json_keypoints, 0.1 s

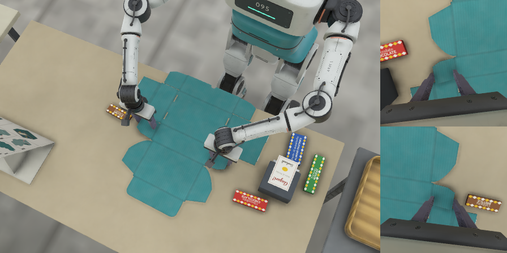R 580 -253 812, 0 5 -100, 7 -100 -5, 61. L 559 82 812, 1 -5 -100, 7 -100 5, 61. Base. Camera 912 286 2275, -26 -24 -94, -52 85 -7
{"right": {"points": [580.5, -259.6, 931.5, 577.3, -212.7, 813.9, 582.8, -293.8, 809.5]}, "left": {"points": [558.0, 88.4, 931.4, 561.6, 41.5, 813.7, 555.6, 122.6, 809.4]}, "base": [0.0, 0.0, 0.000]}

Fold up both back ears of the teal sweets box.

{"right": {"points": [580.3, -246.8, 958.4, 576.3, -192.2, 844.5, 581.6, -271.2, 834.4]}, "left": {"points": [558.5, 75.6, 958.7, 562.3, 21.1, 844.6, 557.2, 100.1, 834.6]}}
